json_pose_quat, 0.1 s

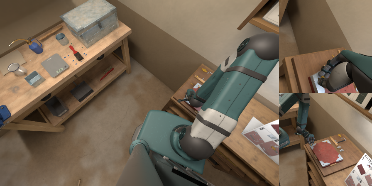R 397 -30 79, -5 -16 -99, 99 12 -7, 3, tips 15 36 124, 24 53 125, 7 56 125. Camera -9 195 907, 33 15 -93, 41 -91 0
{"arm": {"position": [0.397, -0.030, 0.079], "rotation": [0.035, 0.659, 0.747, -0.078], "gripper": 0.003, "thumb": [0.015, 0.036, 0.124], "index": [0.024, 0.053, 0.125], "middle": [0.007, 0.056, 0.125]}}

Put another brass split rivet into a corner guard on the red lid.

{"arm": {"position": [0.397, -0.030, 0.077], "rotation": [0.035, 0.659, 0.747, -0.077], "gripper": 0.000, "thumb": [0.016, 0.043, 0.122], "index": [0.023, 0.049, 0.124], "middle": [0.006, 0.052, 0.123]}}
